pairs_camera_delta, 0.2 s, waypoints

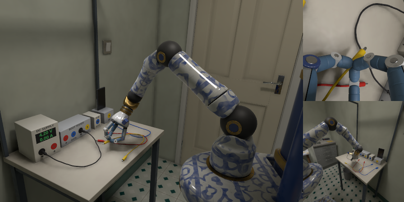R -200 188 1009, -49 86 -15, -87 -45 22, 2, tips 0 -10 132, 6 3 129, -8 6 132. Base. Camera 564, 5 -94 -33

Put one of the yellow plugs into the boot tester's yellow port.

position x=-12 y=-13 z=+18 rotation rx=-3.4 ry=+12.7 rz=+8.2 grip=-2 thumb thumb_x=+0 thumb_y=+6 thumb_z=-3 index index_x=-4 index_y=-2 index_z=-2 middle middle_x=+8 middle_y=-6 middle_z=-6 | base forward=+0 left=+0 turn_left=+0.0
